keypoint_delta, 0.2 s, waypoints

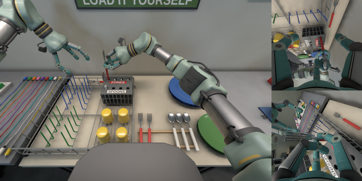R -160 342 527, -88 47 1, 47 88 -1, 13, tips 0 24 109, 10 3 144, -8 3 144. L -286 308 489, 43 90 9, -41 11 90, 109, tips 0 63 147, 54 -31 147, -54 -31 147. Base. Head 0 46. Camera 1317, 0 72 69, 100 0 0

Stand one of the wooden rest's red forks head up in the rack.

R496530498509517501497494502t500500500i493498497m507500497 L500500500498501504502500496t500500500i500500500m500500500 B500500500
